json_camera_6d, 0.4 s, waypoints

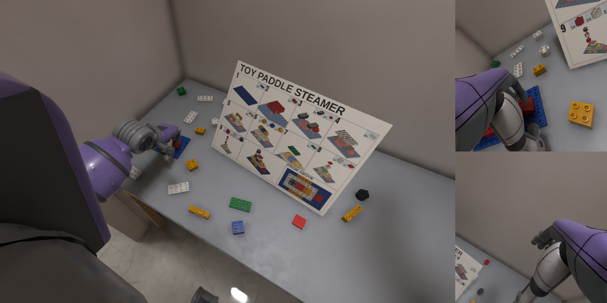R 381 -159 128, 0 57 82, 50 -71 50, 96, tips 15 -12 123, 21 106 124, 4 106 125, -13 107 122. L -178 -5 702, 0 57 82, -23 80 -56, 24, tips 17 -20 106, 16 -74 108, 6 -44 69, -10 -40 63. Base. Head 30 55. Camera 613, 0 -57 -82
{"right": {"position": [0.381, -0.159, 0.128], "rotation": [-0.866, -0.410, 0.285, 0.499, -0.710, 0.496], "gripper": 0.096, "thumb": [0.015, -0.012, 0.123], "index": [0.021, 0.106, 0.124], "middle": [0.004, 0.106, 0.125], "ring": [-0.013, 0.107, 0.122]}, "left": {"position": [-0.178, -0.005, 0.702], "rotation": [0.973, 0.191, -0.132, -0.232, 0.796, -0.560], "gripper": 0.024, "thumb": [0.017, -0.020, 0.106], "index": [0.016, -0.074, 0.108], "middle": [0.006, -0.044, 0.069], "ring": [-0.010, -0.040, 0.063]}, "base": [0.000, 0.000, 0.000], "head": [0.524, 0.959]}

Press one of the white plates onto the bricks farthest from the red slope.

{"right": {"position": [0.381, -0.158, 0.128], "rotation": [-0.866, -0.410, 0.285, 0.499, -0.710, 0.496], "gripper": 0.096, "thumb": [0.015, -0.012, 0.123], "index": [0.021, 0.106, 0.124], "middle": [0.004, 0.106, 0.125], "ring": [-0.013, 0.107, 0.122]}, "left": {"position": [-0.157, 0.096, 0.634], "rotation": [0.980, -0.162, 0.118, 0.201, 0.805, -0.558], "gripper": 0.024, "thumb": [0.016, -0.020, 0.106], "index": [0.016, -0.074, 0.108], "middle": [0.006, -0.044, 0.075], "ring": [-0.010, -0.040, 0.066]}, "base": [0.000, 0.000, 0.000], "head": [0.524, 0.959]}
